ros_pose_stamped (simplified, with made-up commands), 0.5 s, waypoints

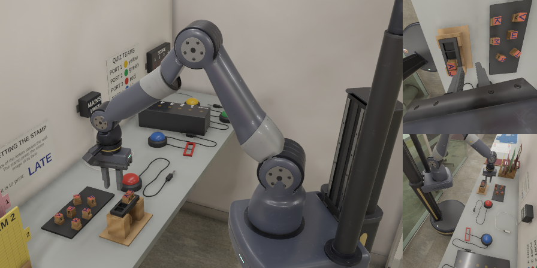R 480 -221 133, -1 0 -100, 91 -41 -1, 28. Base. Camera 466 809 853, -21 -85 -48, -98 22 3
pose: {position: {x: 0.4799, y: -0.2205, z: 0.1327}, orientation: {x: -0.839, y: -0.544, z: 0.003, w: 0.002}}
gripper: {position: 0.0277}
base: {forward: 0.0000, left: 0.0000, turn_left: 0.000}

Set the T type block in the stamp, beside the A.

pose: {position: {x: 0.5857, y: -0.3055, z: 0.0903}, orientation: {x: -0.631, y: -0.776, z: 0.000, w: 0.000}}
